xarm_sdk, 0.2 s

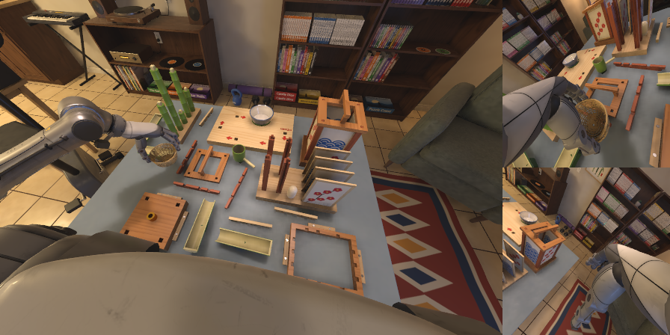R 472 -438 416, 0 0 -100, 99 17 0, 104, tips 9 -10 133, 25 112 135, 6 113 135, -11 113 131. L 441 411 126, -5 -7 -100, -77 64 0, 88, tips 10 1 134, 25 -102 136, 6 -104 135, -12 -100 131. Base. Head 12 55. Camera 123 15 599, 56 12 -82, 21 -98 0
right.set_servo_cartesian([471.9, -438.3, 416.0, -179.9, -0.1, 99.9])
right.set_gripper_position(850)
right.move_thumb(8.7, -10.1, 133.0)
right.move_index(24.9, 112.3, 134.9)
right.move_middle(6.5, 112.7, 135.3)
right.move_ring(-11.4, 113.2, 131.3)
left.set_servo_cartesian([441.0, 411.0, 125.6, -179.8, -4.8, -129.6])
left.set_gripper_position(720)
left.move_thumb(10.2, 0.7, 133.6)
left.move_index(25.2, -102.4, 135.9)
left.move_middle(6.4, -104.2, 135.4)
left.move_ring(-11.5, -100.0, 131.1)
base.move(0.0, 0.0, 0.0)
head.move(11.9, 55.0)

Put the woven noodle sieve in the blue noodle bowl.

right.set_servo_cartesian([471.8, -438.4, 416.0, -179.9, -0.2, 99.9])
right.move_thumb(8.8, -9.9, 133.1)
right.move_index(24.9, 112.2, 134.9)
right.move_middle(6.5, 112.7, 135.4)
right.move_ring(-11.4, 113.0, 131.4)
left.set_servo_cartesian([483.3, 377.0, 127.5, -179.1, -4.6, -129.6])
left.set_gripper_position(599)
left.move_thumb(9.2, -10.1, 134.1)
left.move_index(24.9, -96.1, 136.5)
left.move_middle(6.4, -101.2, 135.5)
left.move_ring(-11.4, -97.6, 131.2)
head.move(12.0, 55.0)
